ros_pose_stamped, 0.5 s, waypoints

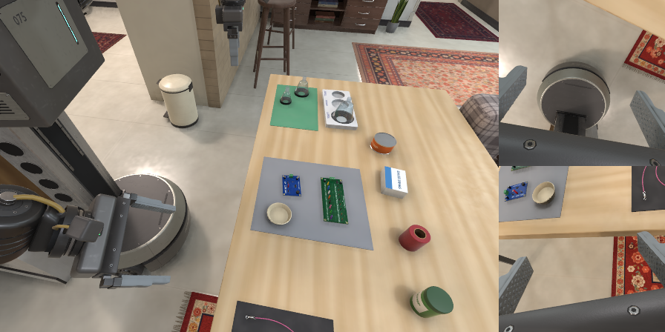R 465 -462 139, 74 16 -65, 8 -99 -15, 110. L 581 65 238, 1 0 -100, -2 -100 0, 109. Camera 608 -630 536, 2 65 -76, 100 -2 1
right_pose: {position: {x: 0.4652, y: -0.4618, z: 0.1395}, orientation: {x: -0.908, y: -0.004, z: -0.410, w: 0.084}}
right_gripper: {position: 0.1100}
left_pose: {position: {x: 0.5805, y: 0.0645, z: 0.2378}, orientation: {x: 1.000, y: -0.008, z: 0.003, w: 0.001}}
left_gripper: {position: 0.1089}

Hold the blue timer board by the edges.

right_pose: {position: {x: 0.5239, y: -0.4007, z: 0.1187}, orientation: {x: -0.921, y: 0.009, z: -0.387, w: 0.055}}
left_pose: {position: {x: 0.5968, y: 0.0498, z: 0.2338}, orientation: {x: 0.990, y: -0.127, z: 0.048, w: 0.042}}
left_gripper: {position: 0.0768}
